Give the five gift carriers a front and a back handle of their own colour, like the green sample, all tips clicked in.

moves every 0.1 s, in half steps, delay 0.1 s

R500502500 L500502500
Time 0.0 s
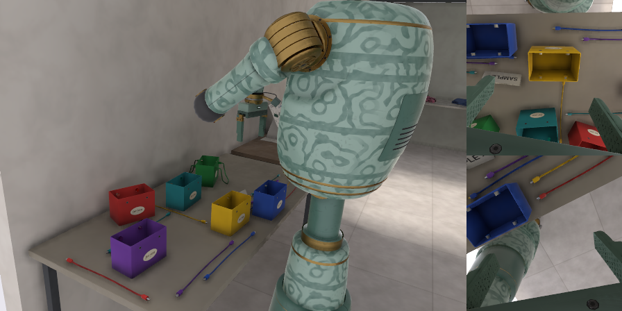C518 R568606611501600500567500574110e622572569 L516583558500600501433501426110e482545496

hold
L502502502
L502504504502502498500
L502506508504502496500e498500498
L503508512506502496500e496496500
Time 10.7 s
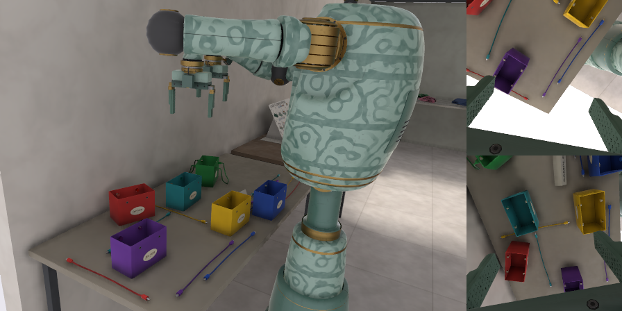C518 R475557596500600500588500453110e543529606 L467557519500600500598500482110e462499447

hold
hold
hold
hold
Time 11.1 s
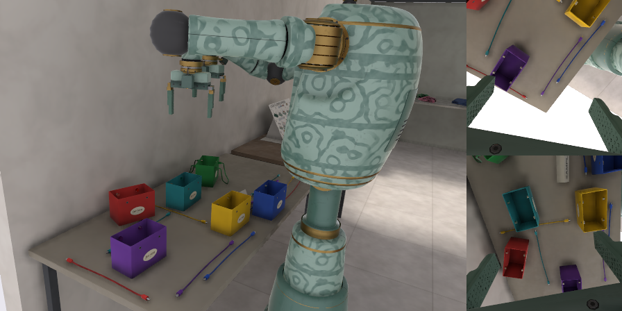C518 R473557594500600500589500455110e539529607 L467557518500600500599500484110e465499445

hold
hold
hold
hold
R502504500 L502504500
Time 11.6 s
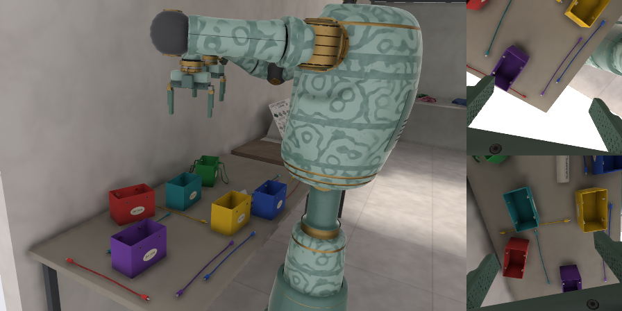C518 R473557595500600500589500455110e539529607 L467557518500600500599500484110e465499445

R500510500e500508500 L500510500e500506500
R500518500e498516500 L500518500e500512500
R500524500e498526500 L500524500e500520500
R500530500e498532500 L502532500e498528500
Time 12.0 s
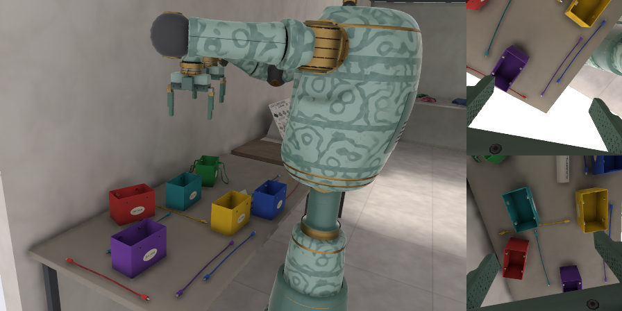C518 R473558595500600500589500455110e539531607 L467558518500600500599500484110e465501445

R502540498e498540500 L502540500e498536500
R502548500e500546500 L500546500e498540500
R500554500e500548498 L500552500e498544500
R500550500e500546500 L500550500e498542500
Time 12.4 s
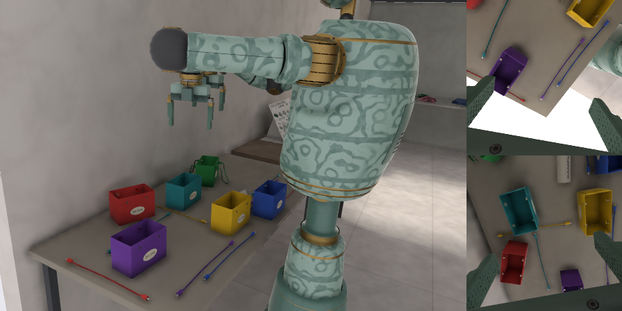C518 R473567595500600500589500455110e539540606 L467568518500600500599500484110e464509446

R502542500e498542502 L502544498e498540500
R502540500e498540504 L502540498e498538500
R500542500e498540504 L502540500e496538500
R500542500e498540504 L500542500e496540502
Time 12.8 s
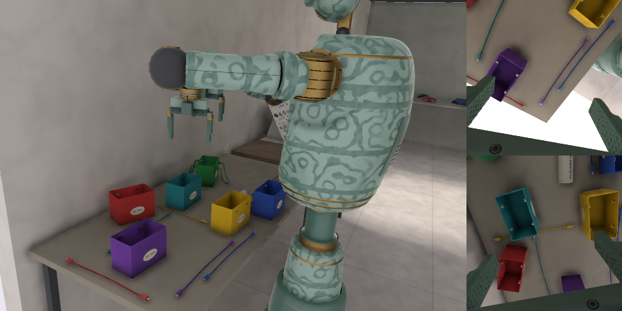C518 R473577595500600500589500455110e539551607 L467578518500600500599500484110e464518446

R502540500e498538504 L500540500e496538500
R502538500e498538504 L500538500e496536500
R502538500e496538504 L502538500e496536502
R500542500e496540504 L502542500e496538502
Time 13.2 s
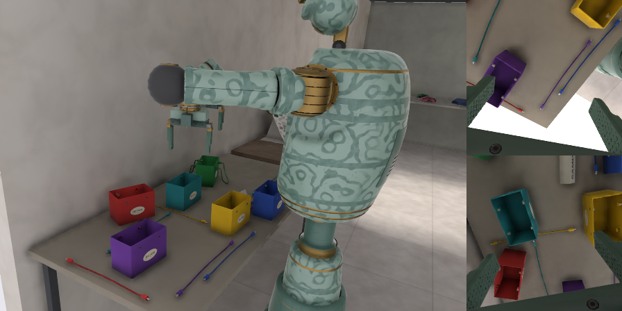C518 R473586595500600500589500455110e539560607 L466586518500600500599500484110e463527446

R500542500e496540504 L500542500e496538500
R500540500e496538506 L500540500e496538500
R500540500e496538506 L502540500e494538500
R502540500e496538506 L502540500e494538500
